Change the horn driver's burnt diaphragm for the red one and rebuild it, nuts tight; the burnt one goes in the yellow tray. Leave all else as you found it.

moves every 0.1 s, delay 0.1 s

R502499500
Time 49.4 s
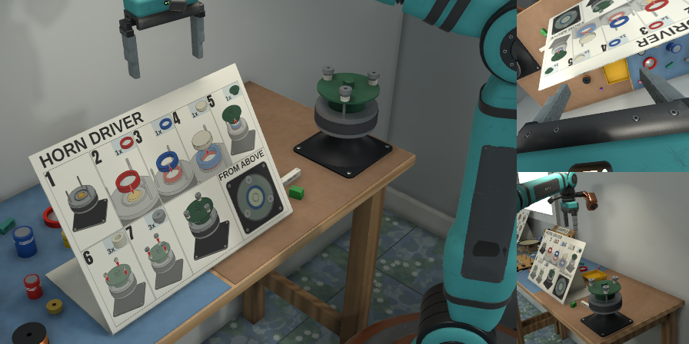C536 R464631504500600500420500440110

hold
R503499500 B501501500
R505498500 B502503500
R507498500 B503504500
R509499499 B504505500
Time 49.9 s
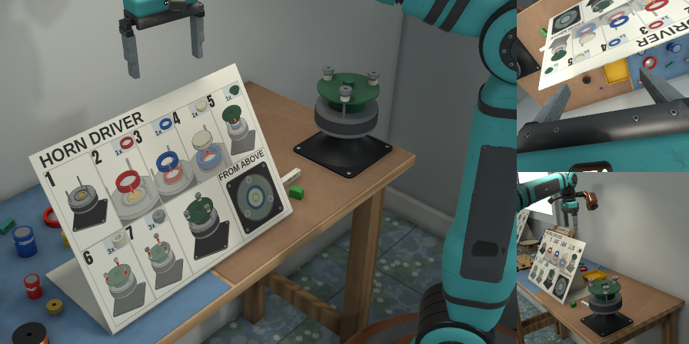C536 R464631504500600500420500440110

R512499499 B505506500
R513499499 B506508500
R515499499 B507509500
R517499499 B508509500
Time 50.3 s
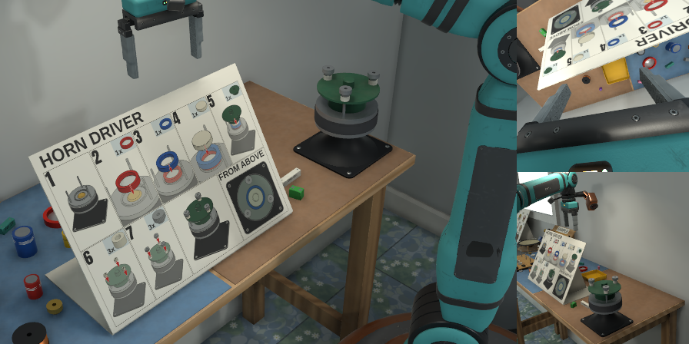C536 R463631504500600500420500440110

R519498500 B508510500
R521498500 B509511500
R521498499 B509512500
R522499499 B510513500
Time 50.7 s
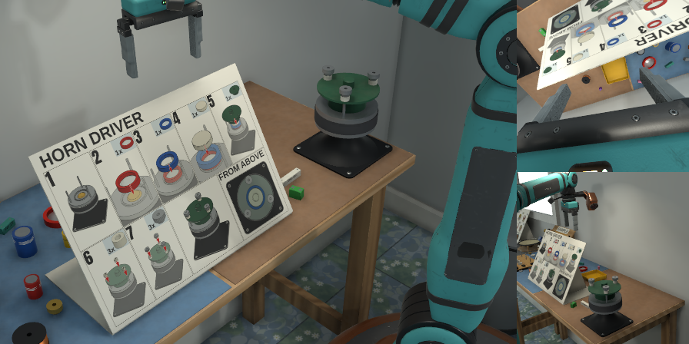C536 R463631504500600500420500440110

R523499499 B510513500
R524499499 B511513500
R525499499 B511513500
R525498499 B511514500
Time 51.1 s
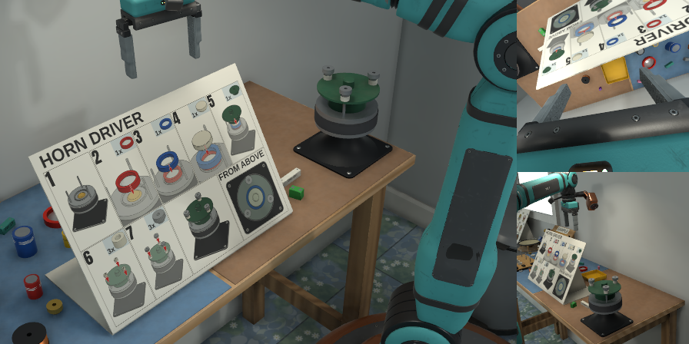C536 R463631504500600500420500440110

R524499499 B511514500
R524499499 B511514500
R524499500 B510513500
R523499499 B510512500
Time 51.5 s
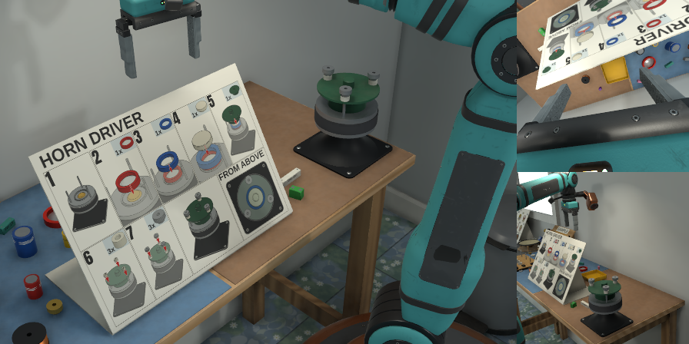C536 R463631504500600500420500440110

R523498499 B509512500
R522499499 B509512500
R520499499 B509511500
R519499499 B508510500
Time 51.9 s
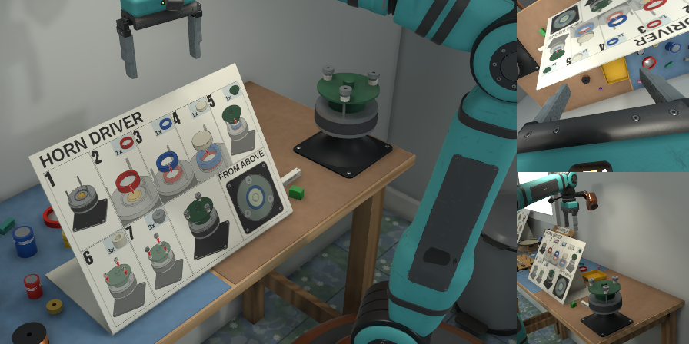C536 R463631504500600500420500440110

R517499500 B507509500
R515499499 B506508500
R513499499 B506506500
R512499499 B505505500
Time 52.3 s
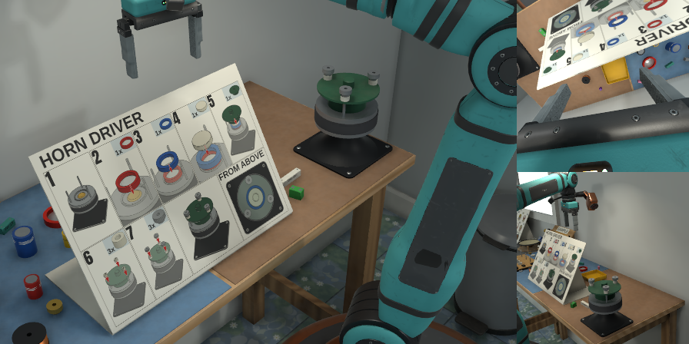C536 R463631504500600500420500440110

R510498500 B503504500
R508499499 B502504500
hold
hold
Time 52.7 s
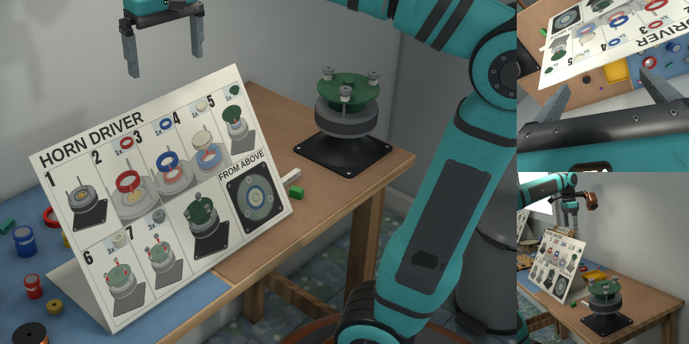C536 R464631504500600500420500440110

R502499500
hold
hold
hold
R508498503500508500497
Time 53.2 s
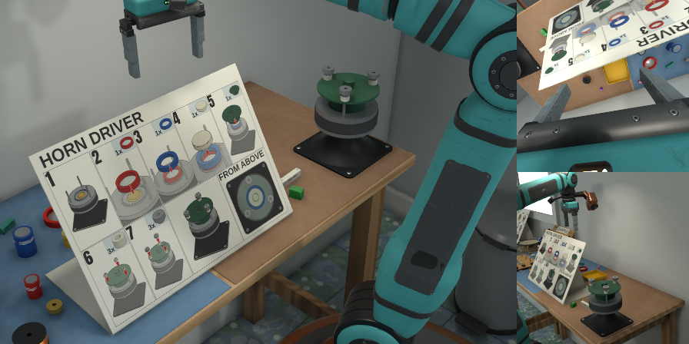C536 R464631504500600500420500440110

R516496507500518500490
R530496514500534500500
R543497520500548500492
R553498525500559500500
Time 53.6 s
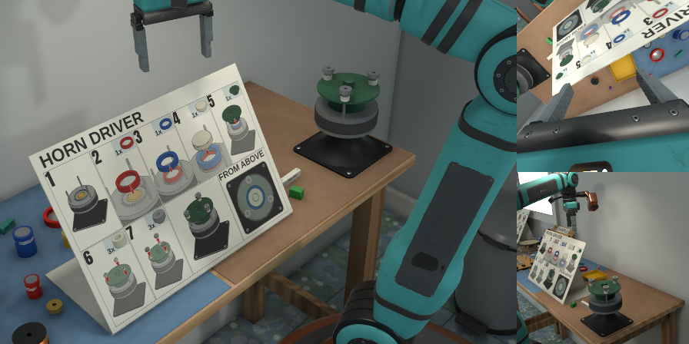C536 R471630507500600499406500465092

R558499527501566500492
R561499529501569500500
R562499529501570499492
R562499530501571499500
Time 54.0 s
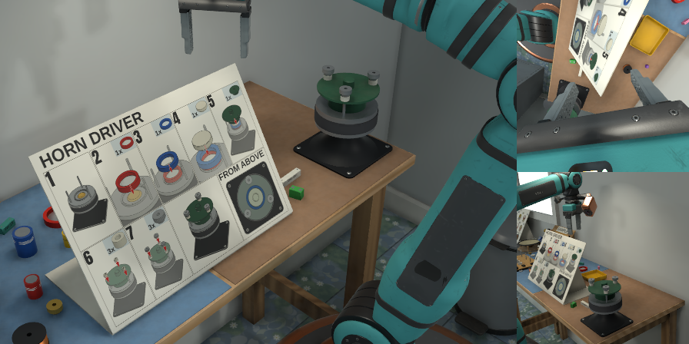C536 R489630516499600499406499534076

R562499530500571499492
R563499530500572499500
R563499530500572499492
R563502530501572498500
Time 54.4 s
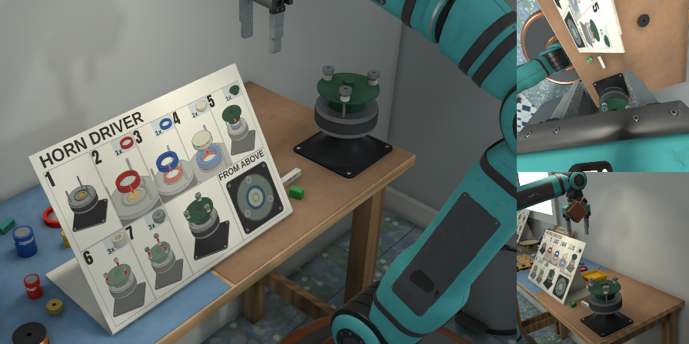C536 R508630525499600499456500590060

R563507530501571498492
R563522530500571498500
R562537530500571499493
R561553529500570499500
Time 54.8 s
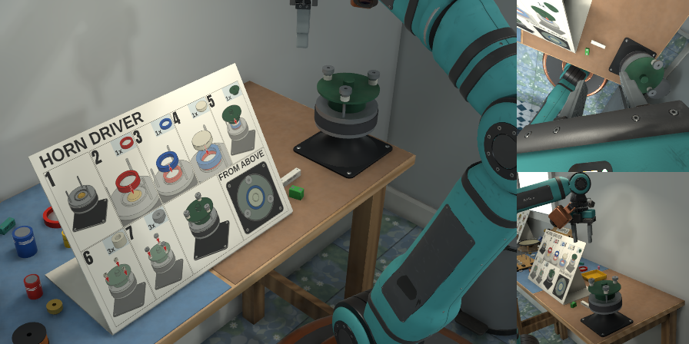C536 R524634533499600500520501598045

R558562528501566499497
R549557523501555498500
R538545518501542498500
R524527511500526499500
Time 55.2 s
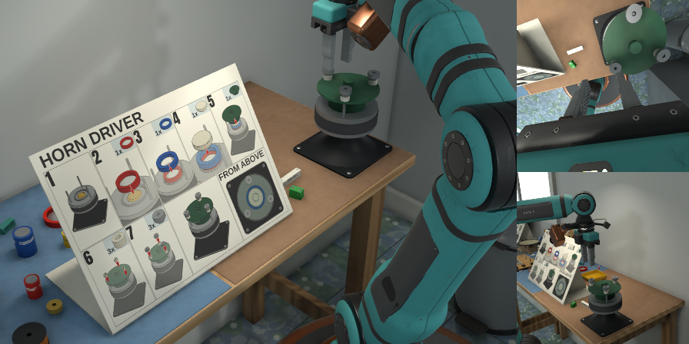C536 R542652542499600500580501560042

hold
hold
R502501500
hold
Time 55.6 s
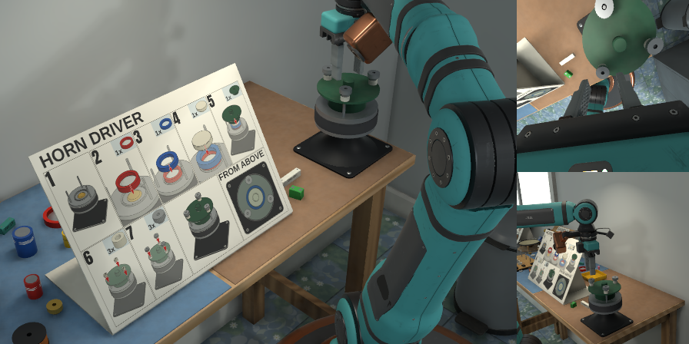C536 R545656543500600500586501550042

hold
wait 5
R500510499500500500494
R500521500
R500528500
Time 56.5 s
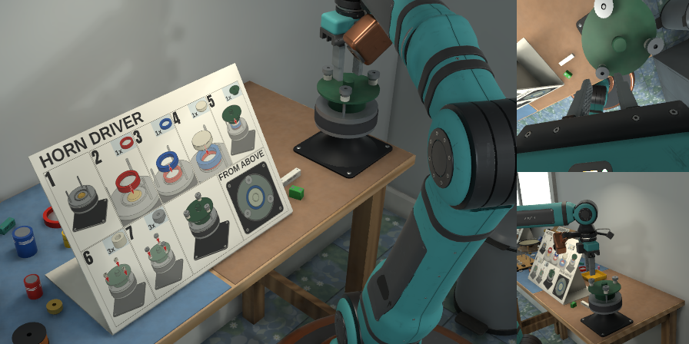C536 R545657543500600500586500550036

R500528500
R500520499
hold
hold
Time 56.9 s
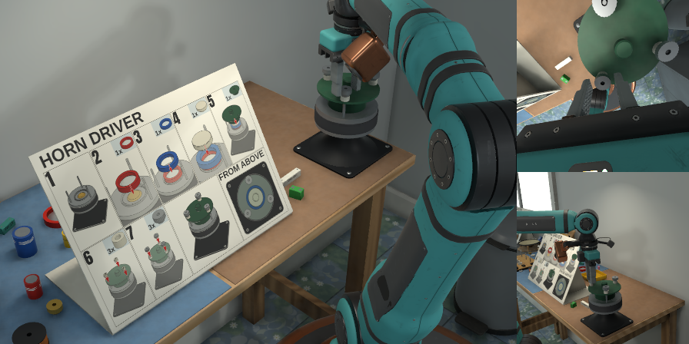C536 R545666543500600500586500550036

hold
hold
R501500500500500500477
hold
hold
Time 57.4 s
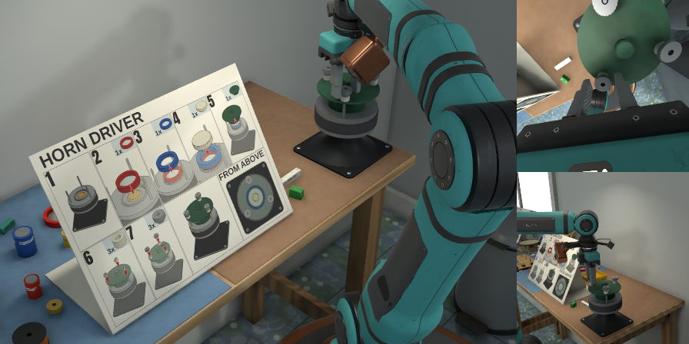C536 R545666543500600500586500550032

hold
hold
hold
R500499500500477500500
R500499500500453500500
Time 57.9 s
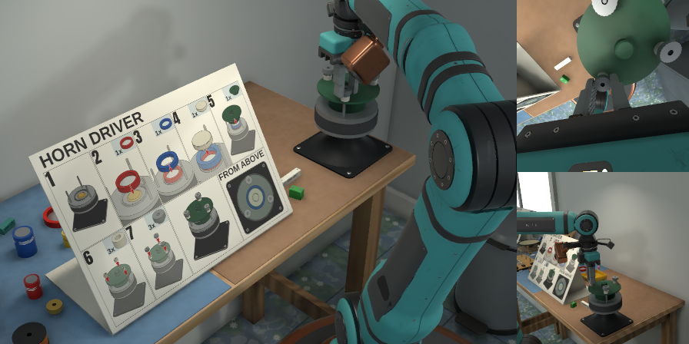C536 R545666543500600500586500551023

R500499500500434500500
R500499500500426500500
R500499500500423500500
R500499499500422500500
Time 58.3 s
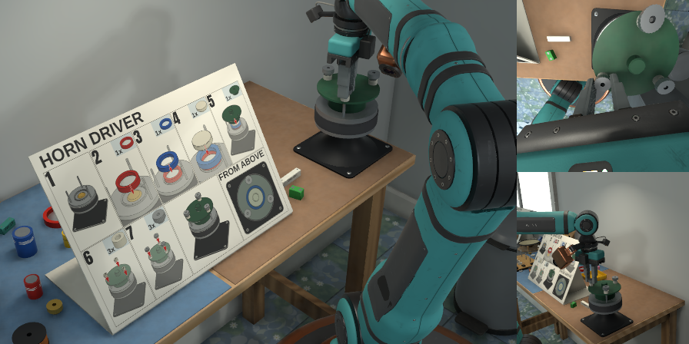C536 R545666544500600500528500596023

R500499499500421500500
R500499499500421500500
R500499499500421500500
R500499499500422500500
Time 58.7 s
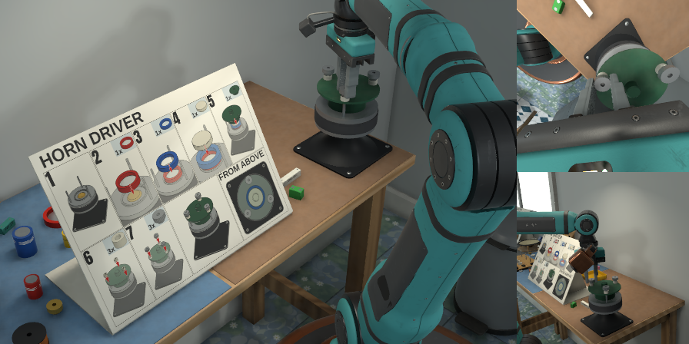C536 R545666544500600500447500585023

R500499498500422500500
R500499498500422500500
R500499498499421500500
R500499498499421500500
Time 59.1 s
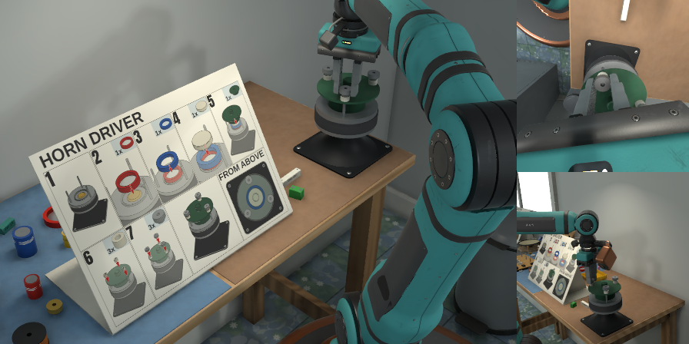C536 R545666544500600500404500528023

R501499498499421500500
R501499498499421500500
R501499498500421500500
R501499498500422500500
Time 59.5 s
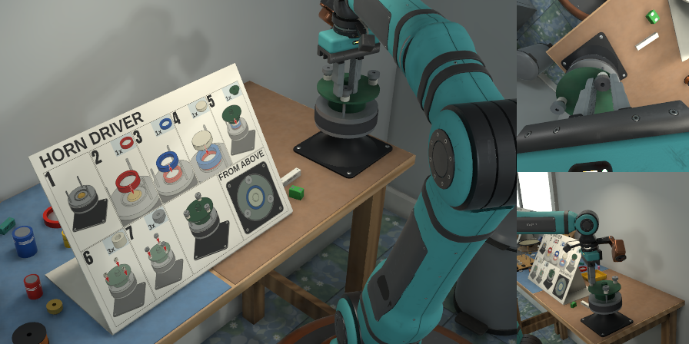C536 R545666544500600500415500447023

R501499498499422500500
R501499498499422500500
R502499498499421500500
R502499499499421500500
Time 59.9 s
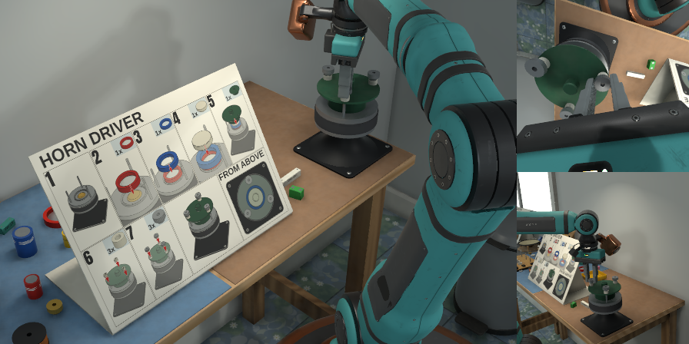C536 R545666544500600500482500402023

R502499499500421500500
R502499499500422499500
R502499499500422499500
R502499499500424499500
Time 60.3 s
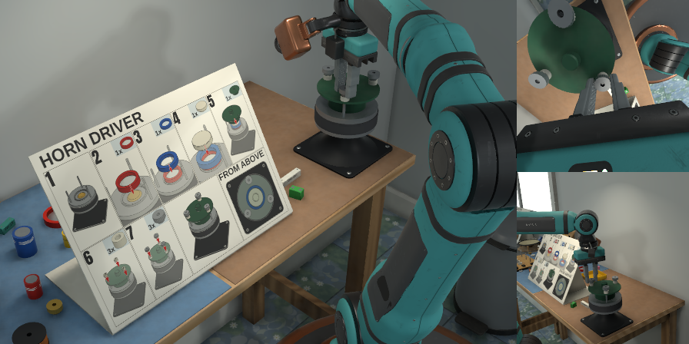C536 R545666543500600500569500428023

R502499500500439499500
R501499500500457499510
R501499500500476499500
hold
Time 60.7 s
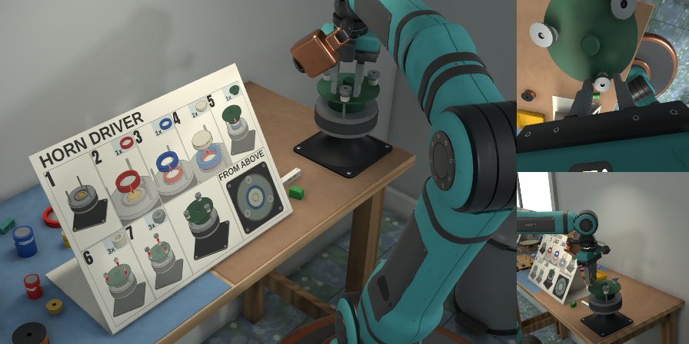C536 R545666544500600500596500472033

hold
R501500499500503500500
R501500499500523500500
R501500499500546500500
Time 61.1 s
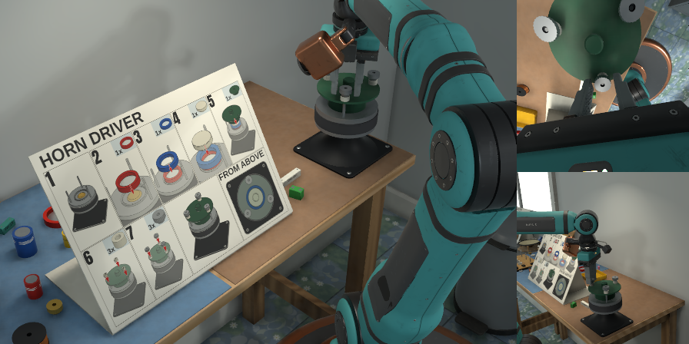C536 R545666544500600500597500477033

R500499500500564500500
R500499500500573500500
R500499500500577500500
R501499499501578500500
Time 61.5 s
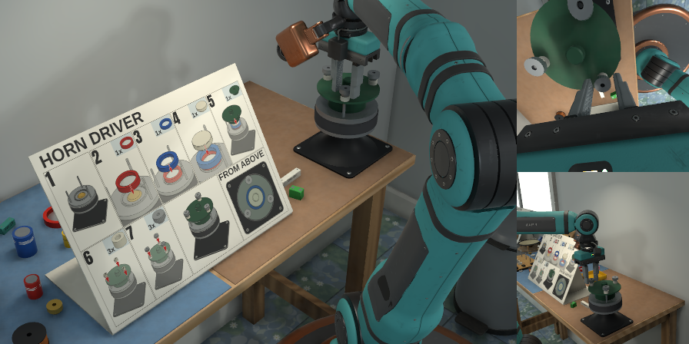C536 R545666544501600500564499423033

R501499499501578500500
R501499499501578500500
R500499499501578500500
R500499500501579500500
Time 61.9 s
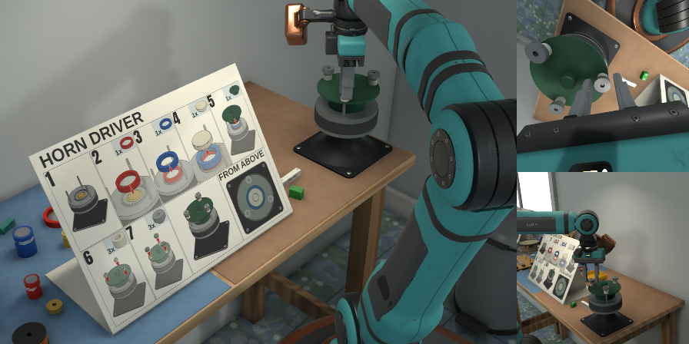C536 R545666543500600499476499403033

R500499500501579500500
R501499499501579500500
R501500499501578500500
R501500499501578500500
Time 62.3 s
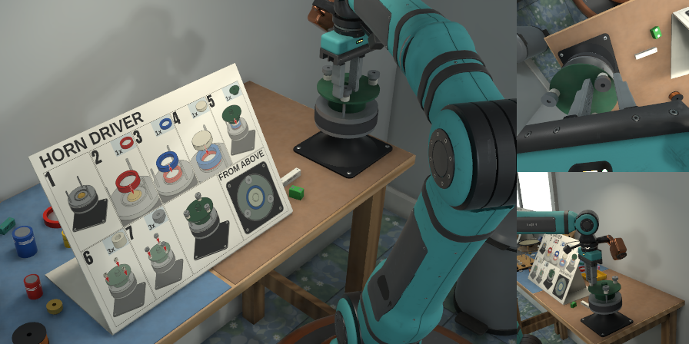C536 R545666544500600500417500445033

R500500500501578500500
R500499500500578500500
R500499500500578500500
R500499500500578500500
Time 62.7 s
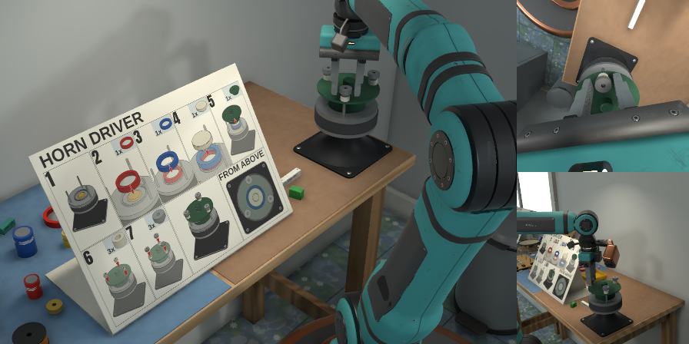C536 R545666544499600500403499524033

R500499499500579500500
R501499499500579500500
R501499499500579500500
R501500500500578500500
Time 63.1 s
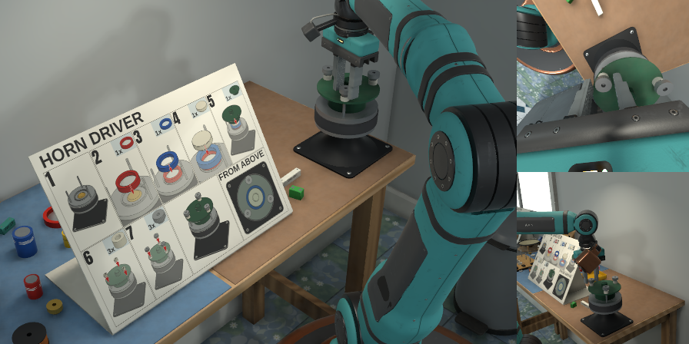C536 R545666543499600501453499589033

R500500500499578500500
R500500500499578500500
R500499500499578500500
R501499500500575500500
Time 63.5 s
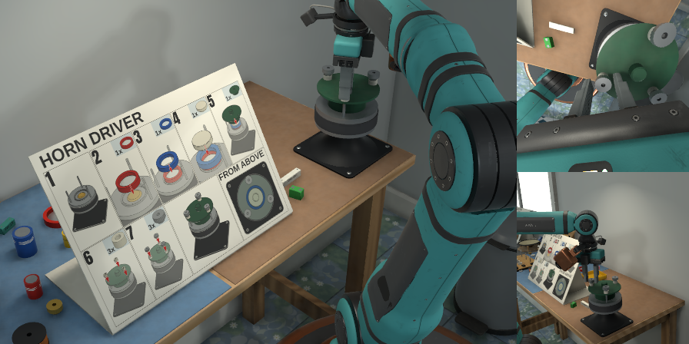C536 R545666544500600500534500594033

R501499499500561500500
R501499499500543500500
R500499499500524500500
hold
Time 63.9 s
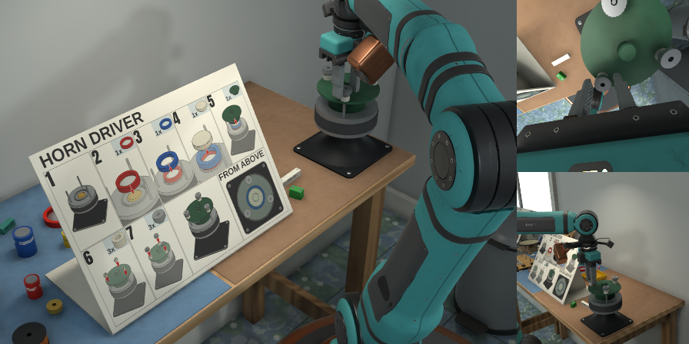C536 R545666543500600500583500555033

hold
R501499500500501500479
hold
hold
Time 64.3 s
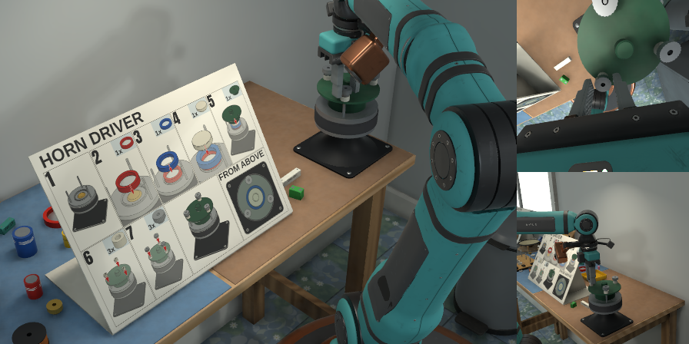C536 R545666543501600500586499550025

hold
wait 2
R500499500500477500500
R500499500500453500500
R500499500500434500500
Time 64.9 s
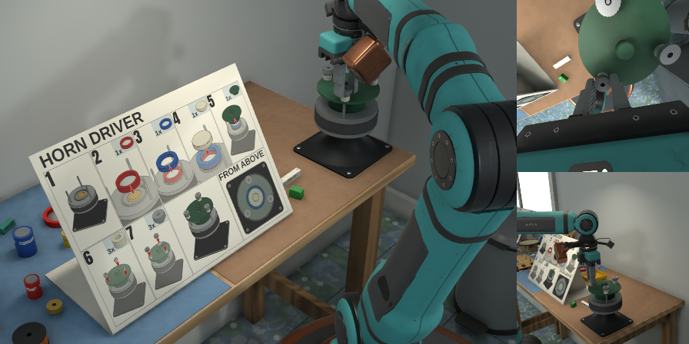C536 R545666544500600500581499558024

R500499499499426500500
R500499499499423500500
R500499499499422500500
R500499499499421500500
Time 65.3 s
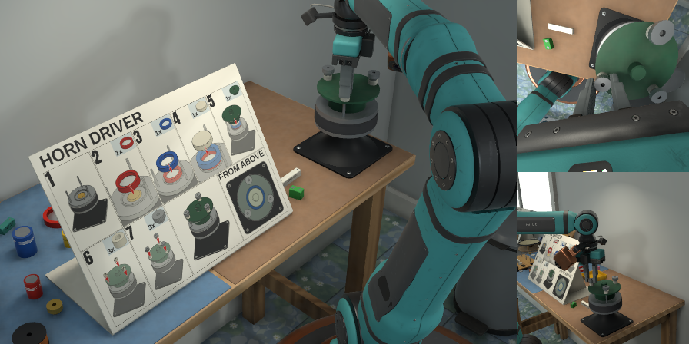C536 R545666544500600500517500599024

R500499499499421500500
R500499499499421500500
R500499499499422500500
R500499499499422500500
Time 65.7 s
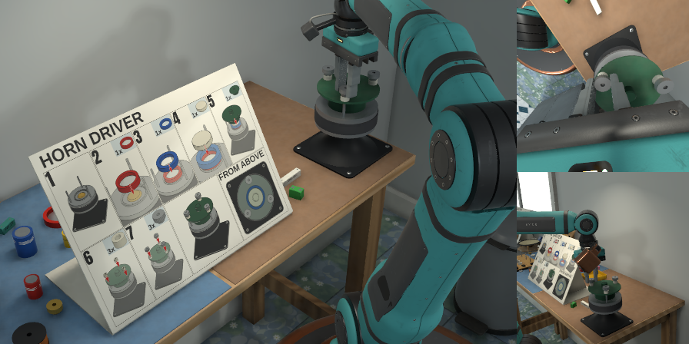C536 R545666544500600500438500579024

R500499498499422500500
R500499498499421500500
R500499498500421500500
R501499498500421500500
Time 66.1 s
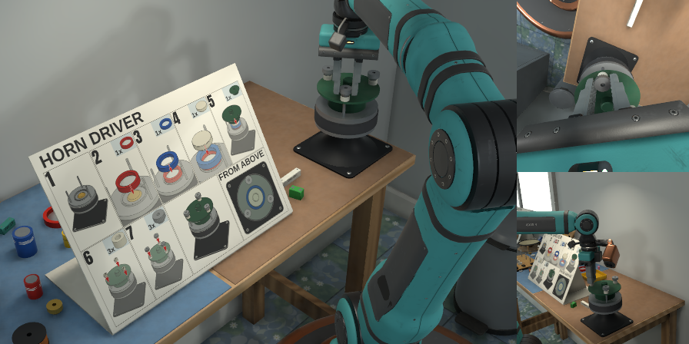C536 R545666544500600500400500496024

R501499498499422500500
R501499498499422500500
R501499498499422500500
R501499498499421500500
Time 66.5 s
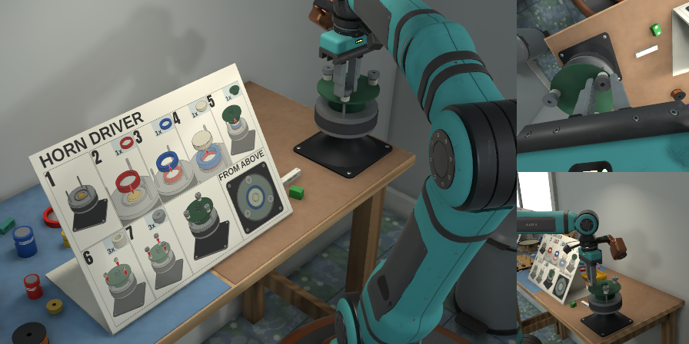C536 R545666544500600500428500431024

R501499498499421500500
R501499499499421500500
R501499499499422500500
R501499499499422500500
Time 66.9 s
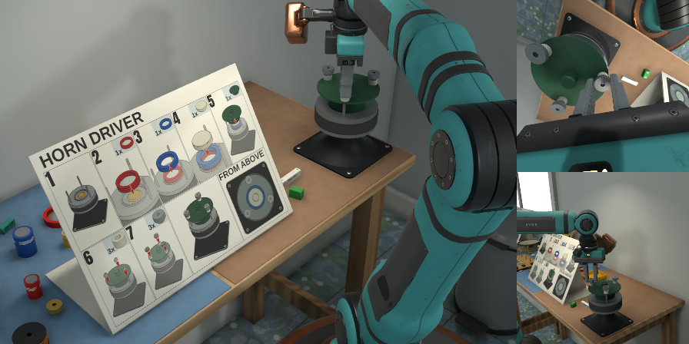C536 R545666544500600500504500400024

R501499499499422500500
R501499499499422500500
R501499499499424500500
R501499499499439499500
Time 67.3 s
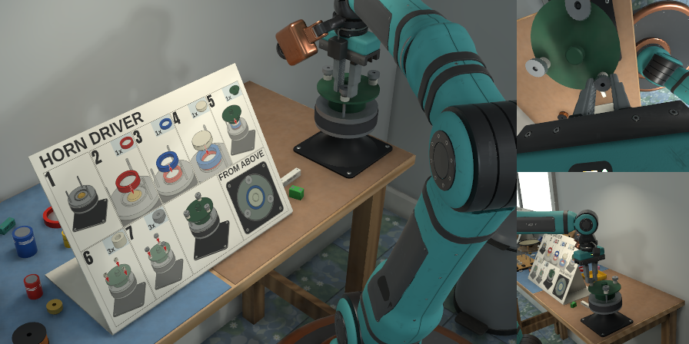C536 R545666544500600500576500435024

R501499499500457499510
R501500499500476499500
hold
R501500500
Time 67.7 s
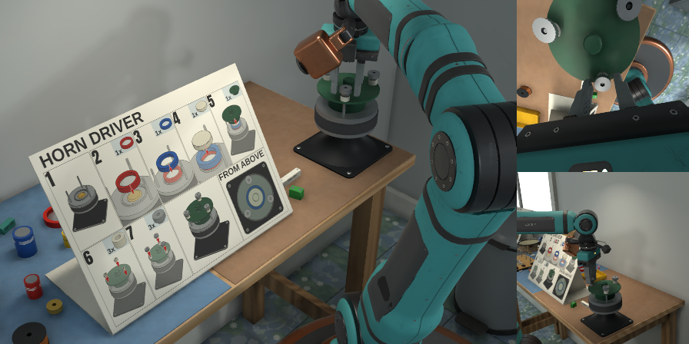C536 R545666543500600501597500477034

R501499500499503500500
R501499500500523500500
R500499500500546500500
R500499499500564500500
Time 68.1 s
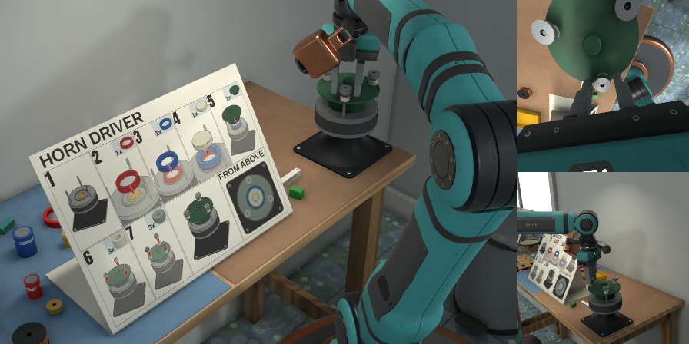C536 R545666544500600500595500468034

R500499499500573500500
R501499499500577500500
R501499500501578500500
R501499500501579500500
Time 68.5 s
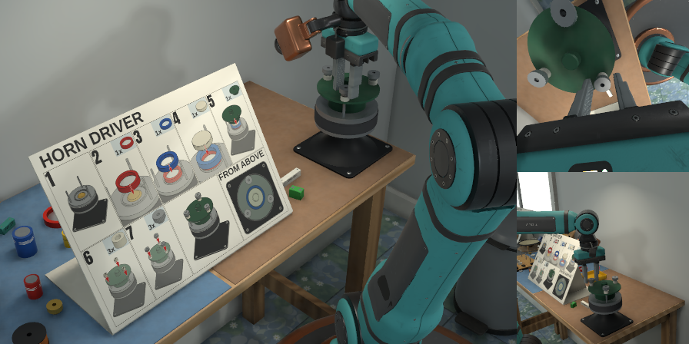C536 R545666543501600499547499412034

R500499500501578500500
R500499499501578500500
R500500499501578500500
R501500499501579500500
